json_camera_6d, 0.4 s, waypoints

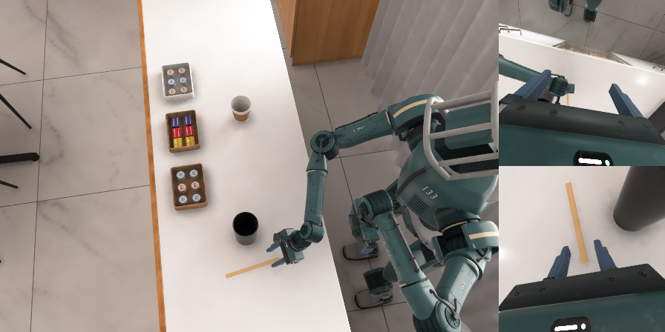R 83 318 1623, -56 51 65, -30 -86 42, 45. L 318 188 1341, 1 45 89, 16 88 -44, 110. Camera 2515, -1 -45 -89
{"right": {"position": [0.083, 0.318, 1.623], "rotation": [-0.770, -0.041, -0.637, -0.298, -0.860, 0.415], "gripper": 0.045}, "left": {"position": [0.318, 0.188, 1.341], "rotation": [0.987, -0.146, 0.063, 0.159, 0.882, -0.443], "gripper": 0.110}}

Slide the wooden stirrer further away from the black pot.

{"right": {"position": [0.084, 0.316, 1.621], "rotation": [-0.781, -0.052, -0.623, -0.298, -0.845, 0.444], "gripper": 0.045}, "left": {"position": [0.318, 0.188, 1.342], "rotation": [0.987, -0.146, 0.063, 0.159, 0.882, -0.444], "gripper": 0.110}}
